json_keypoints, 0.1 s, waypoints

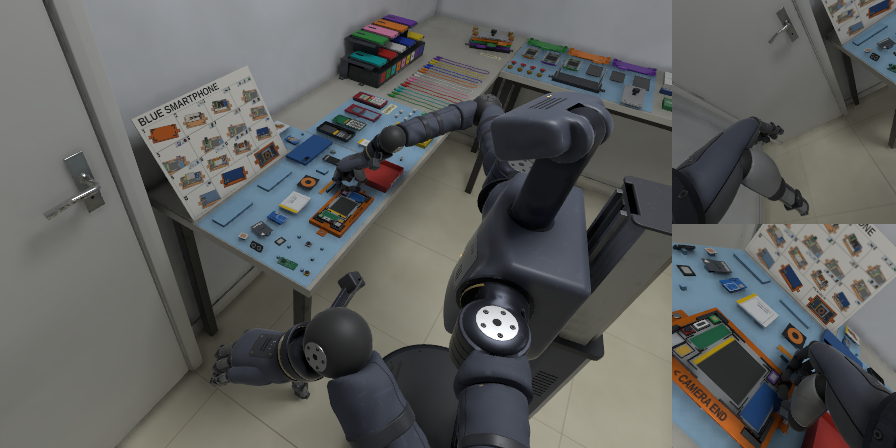R 484 -286 20, 0 4 -100, 100 4 0, 0, tips 17 34 107, 19 55 109, 7 44 65, -10 41 58, -21 41 53. L 365 405 219, 0 0 -100, -100 0 0, 96, tips 15 12 123, 21 -106 124, 4 -106 125, -13 -107 122, -28 -104 102. Base. Camera 203 635 800, 23 -68 -69, -93 -37 7
{"right": {"points": [484.3, -291.1, 139.9, 473.5, -286.3, 20.0, 494.0, -285.5, 19.9], "thumb": [17.2, 33.9, 106.8], "index": [18.7, 54.8, 108.8], "middle": [6.6, 44.0, 65.4], "ring": [-9.5, 41.5, 58.4], "little": [-21.2, 40.5, 53.3]}, "left": {"points": [364.6, 405.2, 338.8, 306.5, 405.1, 218.8, 422.5, 405.2, 218.8], "thumb": [15.1, 12.0, 123.1], "index": [21.1, -105.7, 124.2], "middle": [4.0, -106.2, 125.3], "ring": [-12.5, -106.9, 121.5], "little": [-28.1, -104.4, 102.2]}, "base": [0.0, 0.0, 0.000]}

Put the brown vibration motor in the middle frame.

{"right": {"points": [484.3, -291.0, 141.6, 472.3, -286.4, 21.8, 495.4, -285.4, 21.7], "thumb": [17.5, 31.5, 106.8], "index": [18.7, 57.2, 108.4], "middle": [6.6, 43.7, 65.3], "ring": [-9.8, 41.4, 58.7], "little": [-20.8, 40.6, 53.3]}, "left": {"points": [364.8, 405.4, 338.8, 306.8, 405.3, 218.8, 422.8, 405.4, 218.8]}}
